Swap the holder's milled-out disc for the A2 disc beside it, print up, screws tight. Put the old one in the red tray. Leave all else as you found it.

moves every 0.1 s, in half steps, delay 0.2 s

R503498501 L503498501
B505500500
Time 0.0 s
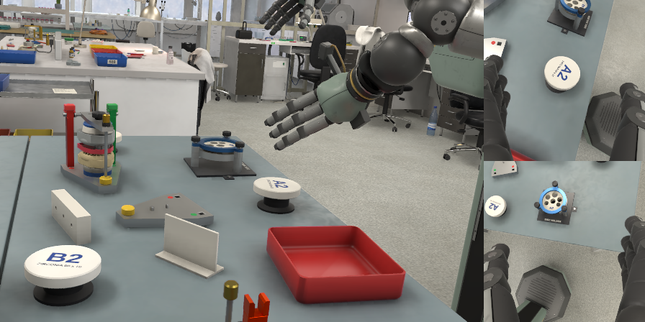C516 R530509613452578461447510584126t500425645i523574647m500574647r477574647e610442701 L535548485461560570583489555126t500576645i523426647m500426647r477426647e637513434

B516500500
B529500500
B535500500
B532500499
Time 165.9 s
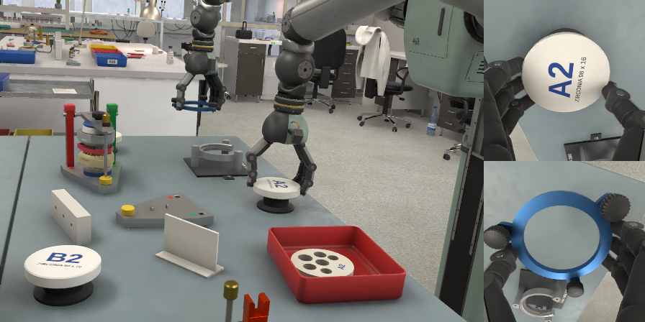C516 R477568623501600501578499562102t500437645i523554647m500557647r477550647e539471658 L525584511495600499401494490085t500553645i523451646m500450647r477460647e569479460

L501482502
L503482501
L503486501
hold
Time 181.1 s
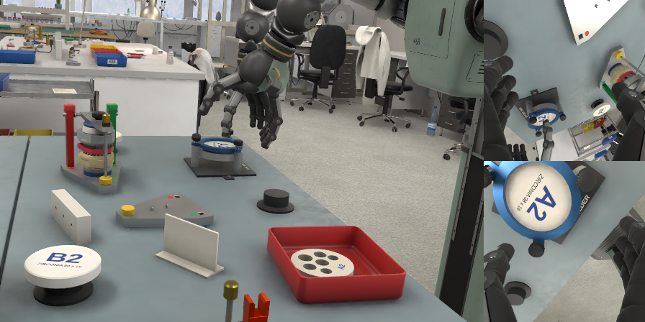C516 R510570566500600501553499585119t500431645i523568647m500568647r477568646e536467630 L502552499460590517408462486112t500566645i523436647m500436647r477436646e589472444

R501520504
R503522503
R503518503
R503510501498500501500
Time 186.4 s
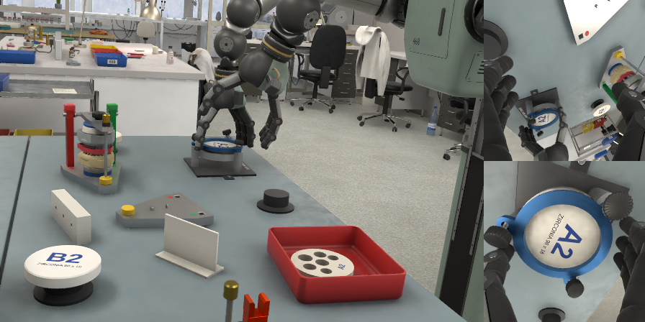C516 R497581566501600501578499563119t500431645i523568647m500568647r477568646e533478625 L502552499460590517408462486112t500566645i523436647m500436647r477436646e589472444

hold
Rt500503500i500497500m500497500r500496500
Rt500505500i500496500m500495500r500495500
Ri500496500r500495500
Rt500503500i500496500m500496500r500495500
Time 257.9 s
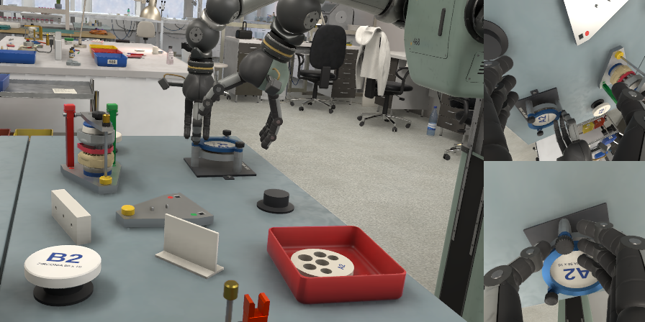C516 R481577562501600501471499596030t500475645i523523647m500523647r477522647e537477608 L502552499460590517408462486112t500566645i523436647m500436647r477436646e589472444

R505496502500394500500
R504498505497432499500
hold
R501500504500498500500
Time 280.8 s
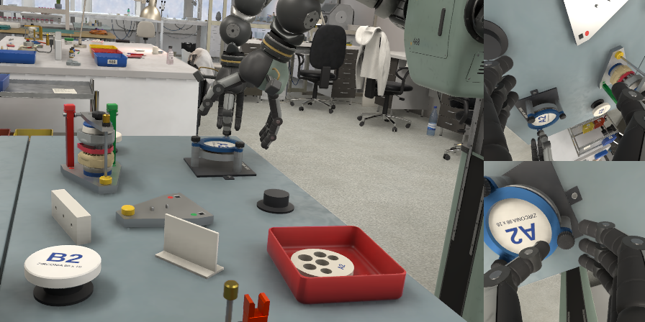C516 R499574582501600501483500598033t500474645i523524647m500524647r477524646e537465638 L502552499460590517408462486112t500566645i523436647m500436647r477436646e589472444

R503504501501412502500
R503504501501438502500
R503500501500468500500
hold
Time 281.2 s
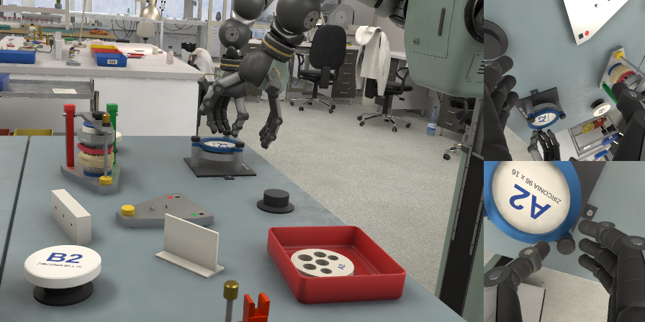C516 R499576582501600501422500563033t500474645i523524647m500524647r477524646e537463635 L502552499460590517408462486112t500566645i523436647m500436647r477436646e589472444

hold
hold
R501500504498502501500t500503500i500497500m500496500r500497500
R501500504498506501500t500507500i500493500m500495500r500495500
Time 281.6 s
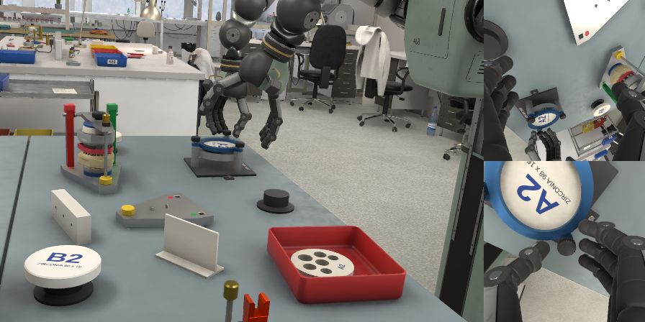C516 R499576582501600501417500555033t500474645i523524647m500524647r477524646e537463635 L502552499460590517408462486112t500566645i523436647m500436647r477436646e589472444

R501500504500512500500t500510500m500495500
R501498504500522500500t500505500m500495500r500495500
R501498502500544500500t500505500i500495500m500495500r500495500
R503500501500570500500t500503500m500495500r500495500
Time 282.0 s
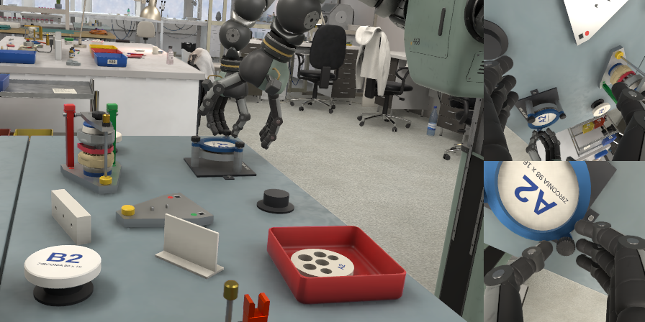C516 R499576582501600501421500561022t500480645i523519647m500520647r477520646e537463636 L502552499460590517408462486112t500566645i523436647m500436647r477436646e589472444

R503500503500592500500t500509497i500496499m500495498r500497499
R503500503500604500500t500517492i500493497m500490496r500493497
R501500504500610500500t500520490i500492496m500488495r500493496
R502498506500614500500t500515493i500495498m500489496r500495498
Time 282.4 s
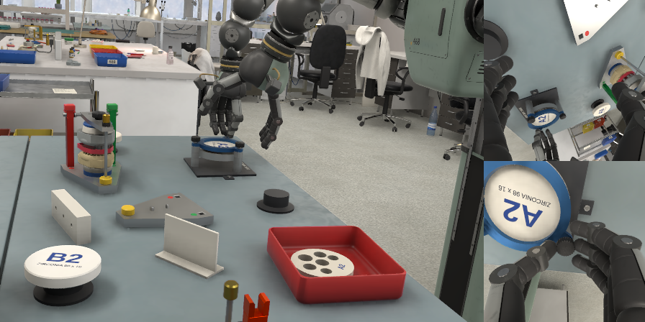C516 R499576582501600501465499594017t500483645i523514646m500518647r477515646e536469639 L502552499460590517408462486112t500566645i523436647m500436647r477436646e589472444

R503498507500612500500t500514494i500497499m500487496r500497499
R505498507500614500500t500513495e496522506
R505498507500612500500m500488496
R504498505500612500500t500513495i500500501r500501501
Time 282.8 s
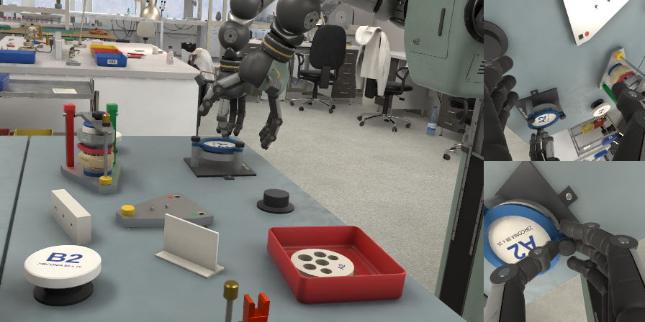C516 R498576582501600501548499588016t500485644i523508643m500519647r477509643e534474641 L502552499460590517408463486112t500566645i523436647m500436647r477436646e589472444

R506498504500614500500t500512495i500501501m500489497e497512499
R506498504500614500500m500490497r500502501
R507498502500612500500t500510496i500502501e500500494
R507498502500612500500t500509497m500491497r500502501e500498496
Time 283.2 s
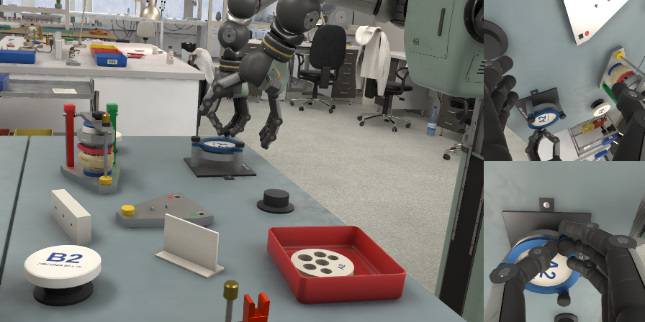C516 R498576582501600501598499522016t500485644i523508644m500518647r477509644e534478642 L502552499460590517408462486112t500566645i523436647m500436647r477436646e589472444

R507498502500612500500e500498494
R504498500498612501500t500508497r500502501e499504496
R504498500498610501500i500502500m500492497e499498492
R504500500500612500500t500507497
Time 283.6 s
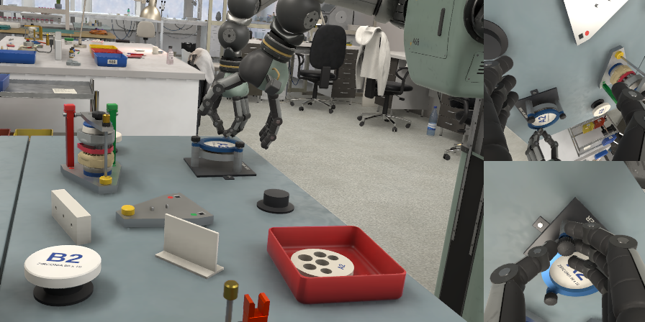C516 R498576583501600502581500442017t500484645i523510645m500518647r477511645e534477642 L502552499460590517408462486112t500566645i523436647m500436647r477436646e589472444

R504498499500612500500m500493498r500501500e499502492
R504498499498612501500e500498494
R502498499498612501500t500509497m500492498e499502498
R502498499498614501500i500499500r500499500e499502498
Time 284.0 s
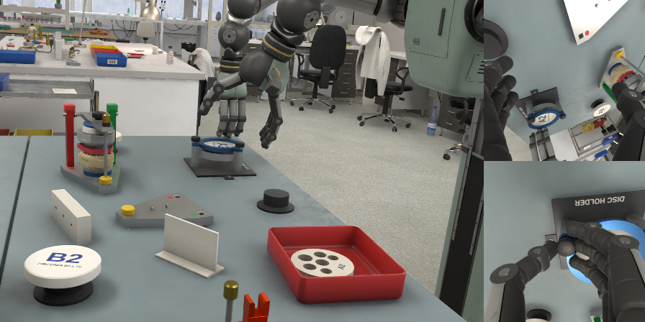C516 R499576583501600502511502401017t500484644i523511645m500518647r477512645e534477642 L502552499460590517408462486112t500566645i523436647m500436647r477436646e589472444

R502498499500614500500t500511496m500491497e499502492
R500498500500612500500i500498500e499502492
R500498500499612503500m500490497e499502498
R500498500499612503500t500509497m500491497
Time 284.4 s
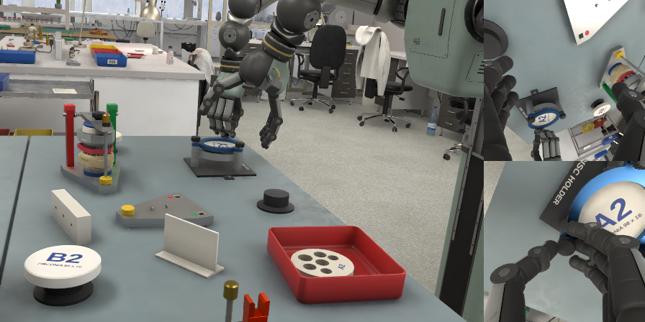C516 R499576583502600501432502426016t500484644i523511645m500518647r477512645e534477642 L502552499460590517408462486112t500566645i523436647m500436647r477436646e589472444

R498498501498612501500t500508497i500501500
R499498503498606501500r500501500
R499500503500566500500t500507497m500492497
Rt500507498m500492498
